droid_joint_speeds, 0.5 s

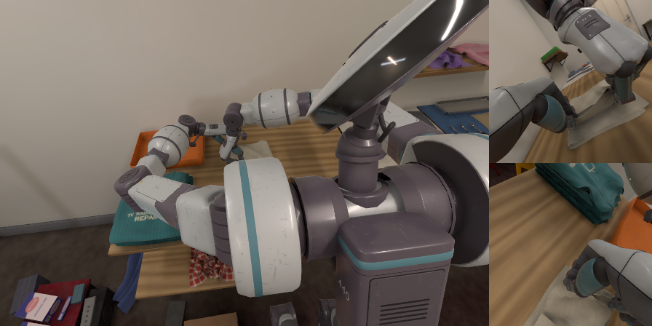R joints 107 4 -100 80 86 -69 -20, 656 195 831, 6 -47 -88, -9 88 -47, 0, tips 17 51 153, 30 56 153, 4 64 155. L joints 80 45 -63 68 134 -64 -89, 793 219 834, 6 -46 -88, -9 88 -47, 0, tips 20 -52 153, 31 -63 155, 5 -61 153. Torso joints 454. Base. Camera -178 213 1660, 71 -3 -71, -11 -99 -6

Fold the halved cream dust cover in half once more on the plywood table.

[-0.01, -0.12, -0.05, -0.12, -0.01, -0.01, 0.01, 1.00, 0.000, 0.000, 0.000, 0.000, 0.000, 0.000, 0.000, 0.000, 0.000, -0.03, 0.00, 0.02, -0.08, 0.01, -0.06, -0.07, 1.00, 0.000, 0.000, 0.000, 0.000, 0.000, 0.000, 0.000, 0.000, 0.000, 0.001, 0.000, 0.000, 0.000]
